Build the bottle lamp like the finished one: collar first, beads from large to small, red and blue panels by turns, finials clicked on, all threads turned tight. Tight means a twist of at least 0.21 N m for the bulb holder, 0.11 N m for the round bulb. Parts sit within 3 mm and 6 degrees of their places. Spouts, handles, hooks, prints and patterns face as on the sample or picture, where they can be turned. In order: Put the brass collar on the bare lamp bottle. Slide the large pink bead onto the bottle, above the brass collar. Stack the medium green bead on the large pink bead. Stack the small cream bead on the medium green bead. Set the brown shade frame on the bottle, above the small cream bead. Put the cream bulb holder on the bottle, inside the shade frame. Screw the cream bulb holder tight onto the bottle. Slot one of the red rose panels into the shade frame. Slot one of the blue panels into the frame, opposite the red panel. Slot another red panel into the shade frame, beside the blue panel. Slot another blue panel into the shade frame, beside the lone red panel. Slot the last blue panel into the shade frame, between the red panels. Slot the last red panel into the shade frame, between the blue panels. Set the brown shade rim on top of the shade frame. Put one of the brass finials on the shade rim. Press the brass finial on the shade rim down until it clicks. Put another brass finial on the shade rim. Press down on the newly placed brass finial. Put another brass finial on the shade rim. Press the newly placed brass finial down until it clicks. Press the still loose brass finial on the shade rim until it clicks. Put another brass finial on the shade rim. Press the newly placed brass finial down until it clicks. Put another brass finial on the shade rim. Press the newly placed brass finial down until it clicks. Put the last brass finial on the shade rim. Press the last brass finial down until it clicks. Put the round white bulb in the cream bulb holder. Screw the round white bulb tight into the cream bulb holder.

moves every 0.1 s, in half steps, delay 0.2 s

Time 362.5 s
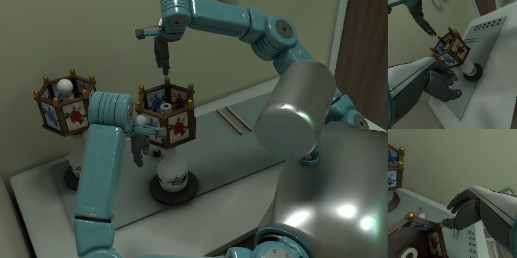C537 R474635505495600498477500597026t516525625i524566625m506567625e546617499 L464653430500600500498500400023t515473624i524434625m506434625e455652353

R499498502
R500498500
hold
hold
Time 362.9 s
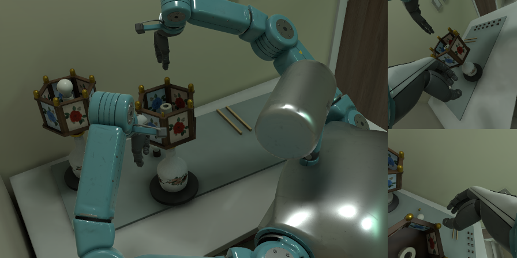C537 R474633505495600499477500597024t516527625i524566625m506567625e546617498 L464653431500600500498500400023t515473624i524434625m506434625e455651353

hold
R495498503t499497500i500503500m500503500
R488498508500498500500
R476514517500488500500
R467534525500480500500t500499500
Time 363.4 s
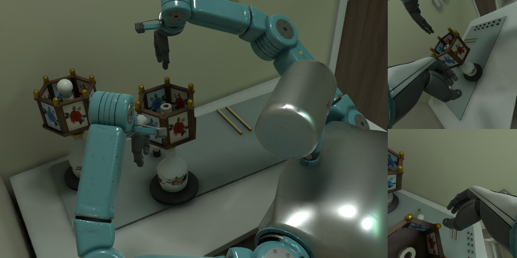C537 R473633505495600499477500597028t515525625i524568625m506569625e545617498 L464653430500600500498500400023t515473624i524434625m506434625e455651353

R461548532501472498500
R458556536501466498500e498528534
R457560537500462500500
R458562538500462500500
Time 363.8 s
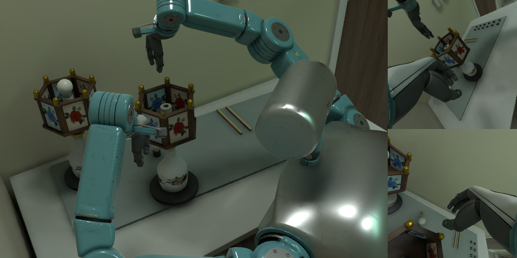C537 R467640510496600499462500592030t515524625i524569625m506569625e544622503 L464653431500600500498500400023t515473624i524434625m506434625e455652353

R460560540500462500500
R463560539500462500500
R463562539500462500500
R466564539501462498500
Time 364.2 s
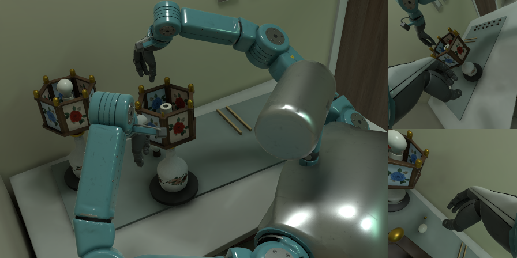C537 R458653518497600498438500578030t515524625i524569625m506569625e543631511 L464653430500600500498500400023t515473624i524434625m506434625e455652353

R467564538501464498500
R468566536500462500500
R472570531502462501500e495542519
R477574528502462501500
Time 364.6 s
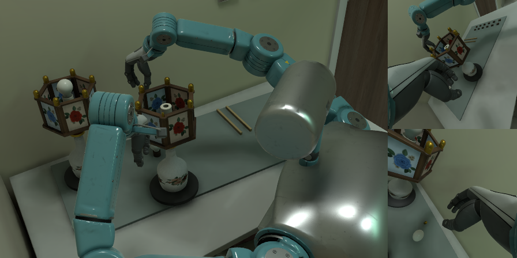C537 R450668527499600498417501555030t515524625i524569625m506569625e541641515 L464653430500600500498500400023t515473624i524434625m506434625e455652353

R483576517502462501500
R487580510500462500500
R493582502500462500500
R497582497503464500500
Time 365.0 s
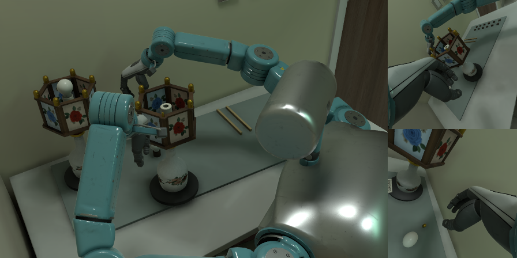C537 R447682531499600498406500534030t515524625i524569625m506569625e540651519 L464653430500600500498500400023t515473624i524434625m506434625e455652353

R501580493503462500500
R502578491500464500500e502542510
R501574493500468500500
R502564494500476500500
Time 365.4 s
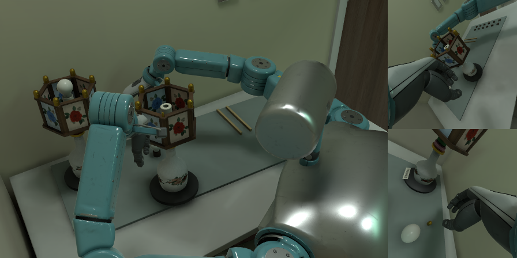C537 R446699531500600500400500507030t515524625i524569625m506569625e541661522 L464653430500600500498500400023t515473624i524434625m506434625e455652353

R501548496500486500500
R501530498500494500500
R498514499
R500506500
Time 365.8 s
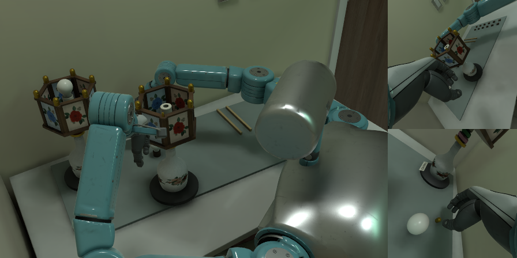C537 R446711530500600500400500492030t515524625i524569625m506569625e541667522 L464653431500600500498500400023t515473624i524434625m506434625e455652353

hold
hold
hold
R500506500
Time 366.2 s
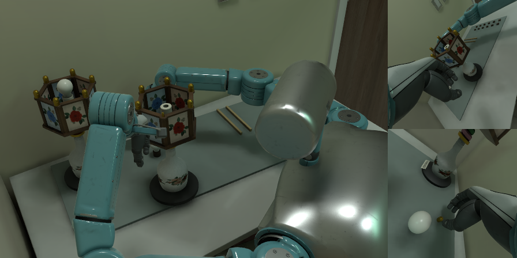C537 R446712530500600500400500492030t515524625i524569625m506569625e541668522 L464653430500600500498500400023t515473624i524434625m506434625e455652353

R500516500
R500530500
R502538501
R502542501
R500538500
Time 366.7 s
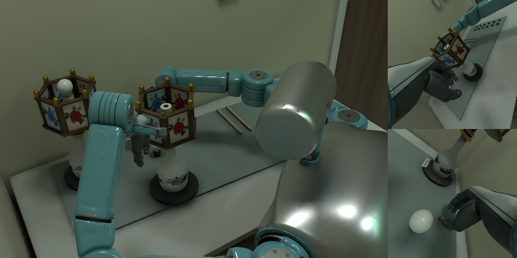C537 R446717530500600500400500492030t515524625i524569625m506569625e541670523 L464653430500600500498500400023t515473624i524434625m506434625e455652353

R498530499
R500520500
R501510498
hold
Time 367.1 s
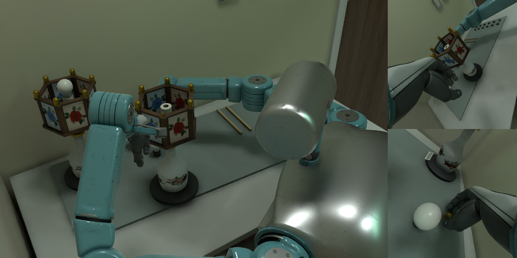C537 R446724530500600500400500492030t515524625i524569625m506569625e541674522 L464653430500600500498500400023t515473624i524434625m506434625e455652353

R500500500
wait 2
Rt500506500i500496500m500495500
hold
Rt500506500i500495500m500495500
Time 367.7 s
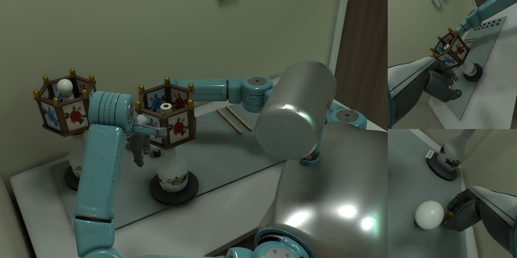C537 R447725530500600500400500492028t515526625i524568625m506568625e541674522 L464653430500600500498500400023t515473624i524434625m506434625e455652353

Rt500505500i500495500m500495500
Rt500505500i500495500m500495500
Rt500505500i500495500m500495500
Rt500505500i500495500m500495500
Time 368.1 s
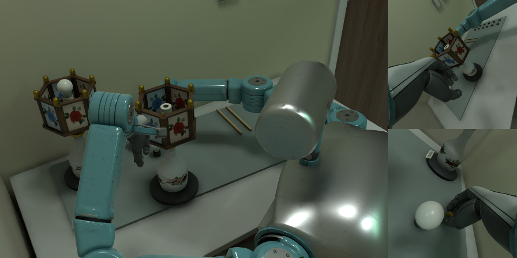C537 R447725530500600500400500492015t515532625i524563625m506562626e541674522 L464653430500600500498500400023t515473624i524434625m506434625e455652353

Rt500505500i500495500m500495500
Rt500501500i500498500m500499500
Rt500505498i499498499m500498498
R500502500t501510496i499497498m500497497
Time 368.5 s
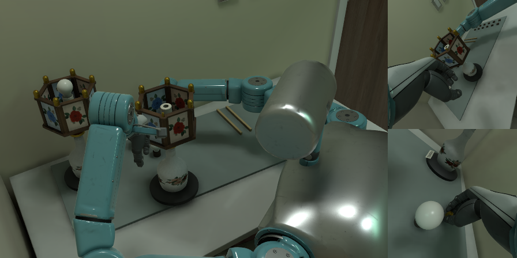C537 R447724530500600500400500492008t515535625i524558626m506558626e541674522 L464653430500600500498500400023t515473624i524434625m506434625e455652353

Rt501512496i499496498m500495498
Ri499495498
hold
Rt500509497m500496498
